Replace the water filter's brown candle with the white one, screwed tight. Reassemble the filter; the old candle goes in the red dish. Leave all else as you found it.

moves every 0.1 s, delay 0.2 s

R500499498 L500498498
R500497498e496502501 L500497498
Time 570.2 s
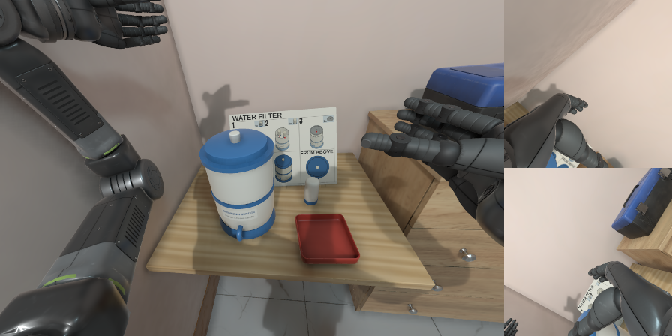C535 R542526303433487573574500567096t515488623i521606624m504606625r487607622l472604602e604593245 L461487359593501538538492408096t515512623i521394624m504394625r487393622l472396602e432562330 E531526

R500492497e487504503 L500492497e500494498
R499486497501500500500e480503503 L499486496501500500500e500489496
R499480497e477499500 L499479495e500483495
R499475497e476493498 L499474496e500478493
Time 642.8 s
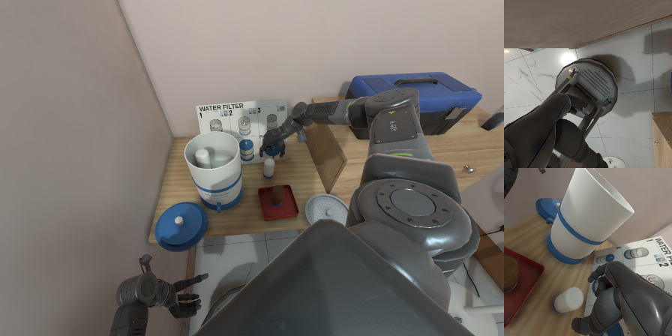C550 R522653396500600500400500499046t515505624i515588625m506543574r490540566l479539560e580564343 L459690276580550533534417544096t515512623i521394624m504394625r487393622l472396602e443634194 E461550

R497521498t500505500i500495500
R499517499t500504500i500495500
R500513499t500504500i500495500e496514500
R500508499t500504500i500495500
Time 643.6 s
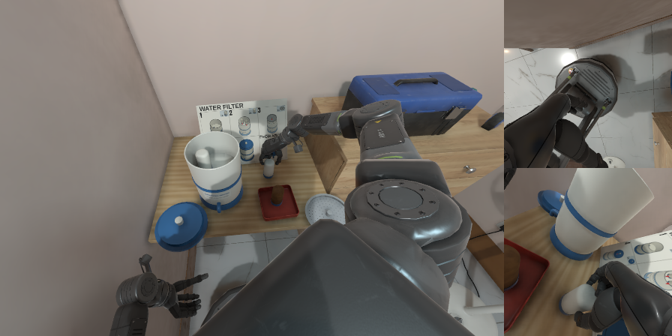C550 R521662395500600500400500499030t515515624i515576625m506543574r490540566l479539560e577571344 L459689276580550533534417544096t515512623i521394624m504394625r487393622l472396602e443634194 E461550

Rt500504500
Rt499500500
Rt500508499i500491499m500500499r500500499l500500499
Rt501517497i501481497m500500497r500500497l500500497
R499495500t502524494i502475494l501500497
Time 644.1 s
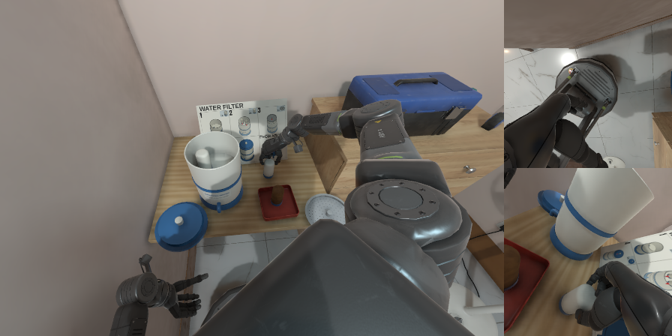C550 R521662395500600500400500499027t515518624i515577625m506543574r490540566l479539559e577571344 L459689276580550533534417544096t515512623i521394624m504394625r487393622l472396602e443634194 E461550

R499488500m500500497r500500497
R498475499500498500500t502526494i503475494m500500497r500500497l501501498
R496461497500494500500t502525494m500500497r500500497l500500498
R493449494500488500500m500500497r500500497l500500498
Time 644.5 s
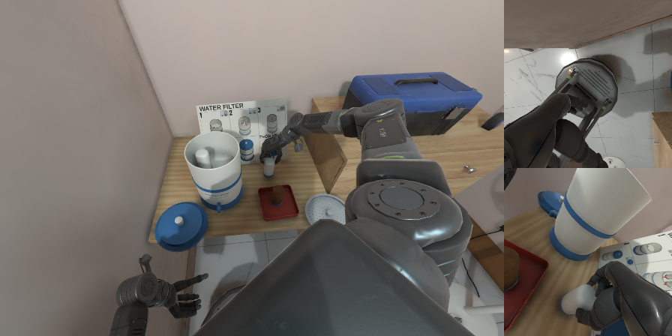C550 R521657395500600500400500497025t515519624i514575625m506544569r490540562l479540556e578569343 L459689276580550533534417544096t515512623i521394624m504394625r487393622l472396602e443634194 E461550

R489440492500483500500m500500497r500500497l500500498
R487437490500479500500e502479502
R485436489500476500500t501525493m500500497r500501498l500501498e496480505
R484436488500474499500e491481507
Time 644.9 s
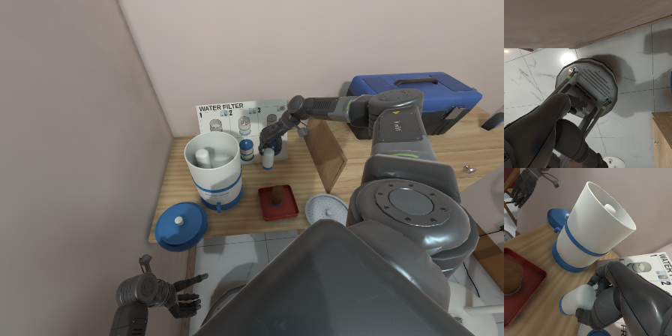C550 R517636392500600500403500475025t515519624i514575625m506544566r491540559l479540553e581561343 L459689276580550533534417544096t515512623i521394624m504394625r487393622l472396602e443634194 E461550

R482436487499473499500
R481437486499472500500t501525494i504475493m500501498r499501499l500501499
R478437485499471500500
R474440484499471500500
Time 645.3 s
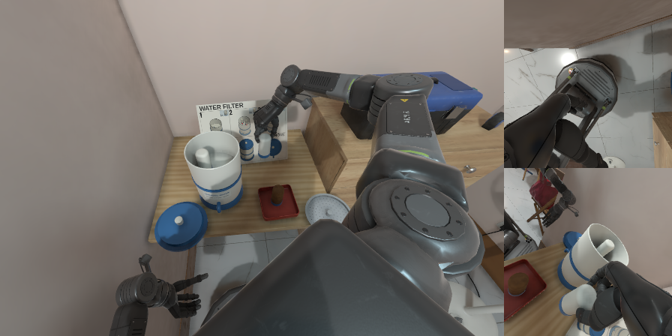C550 R512615388500600500415500448025t515519624i514575625m506544564r490541557l478541552e578555345 L459689276580550533534417544096t515512623i521394624m504394625r487393622l472396602e443634194 E461550

R469443483499472499500r500501499l500500499e465482513
R463449481499472500500e459479513
R455456479500473500500
R449469477500475500500
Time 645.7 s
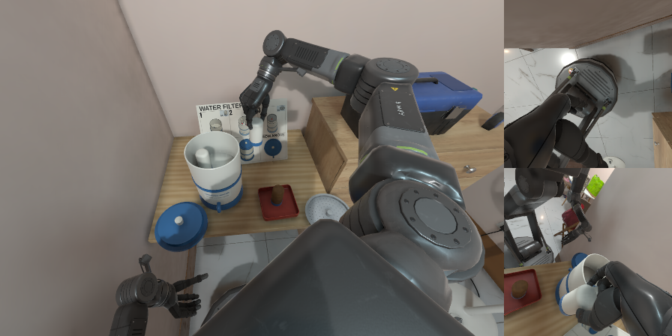C550 R502595382500600500439500421026t514519624i514574625m506545563r490542556l478542551e566549349 L459690276580550533534417544096t515512623i521394624m504394625r487393622l472396602e443634194 E461550

R444479475500477500500
R450493478500481499500
R463506483500486500500
R479512490500492500500
